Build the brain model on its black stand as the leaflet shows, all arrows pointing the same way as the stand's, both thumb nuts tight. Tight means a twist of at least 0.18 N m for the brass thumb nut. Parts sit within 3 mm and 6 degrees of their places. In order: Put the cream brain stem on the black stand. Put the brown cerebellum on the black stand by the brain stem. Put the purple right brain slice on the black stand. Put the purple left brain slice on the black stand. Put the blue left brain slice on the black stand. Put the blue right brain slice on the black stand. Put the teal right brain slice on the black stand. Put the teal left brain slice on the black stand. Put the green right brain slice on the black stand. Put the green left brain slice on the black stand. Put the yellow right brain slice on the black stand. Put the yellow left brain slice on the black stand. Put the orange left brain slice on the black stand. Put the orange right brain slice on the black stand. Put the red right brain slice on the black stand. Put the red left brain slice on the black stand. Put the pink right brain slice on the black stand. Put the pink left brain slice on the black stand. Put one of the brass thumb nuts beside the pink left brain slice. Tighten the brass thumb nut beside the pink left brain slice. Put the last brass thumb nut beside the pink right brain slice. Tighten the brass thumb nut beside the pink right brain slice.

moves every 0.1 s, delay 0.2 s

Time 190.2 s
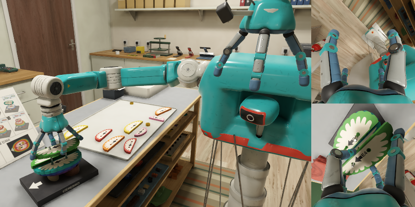C520 R419601413500600500573500431048t500471622i584500618m500532622r420500619e455556476 L546524351500600500411500546126t500573623i573500623m500427623r427500623e609501350

R499518501
R499521502
R499517501t500526487i501500499m500461478r503500502
R499510501t500510497i501500500m500485496r501500501
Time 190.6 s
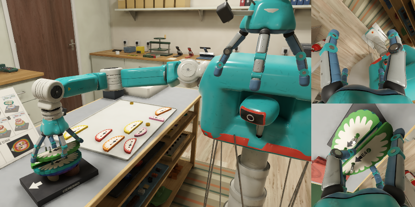C520 R419605413500600500573500431048t500471622i584500618m500532622r420500619e455558477 L546524351500600500411500546126t500573623i573500623m500427623r427500623e609501350

Rt500499500m500501500r501500500
Rt500498500m500502500r501500500
Rt500497500m500502500
Rt500496500i499500501m500503500
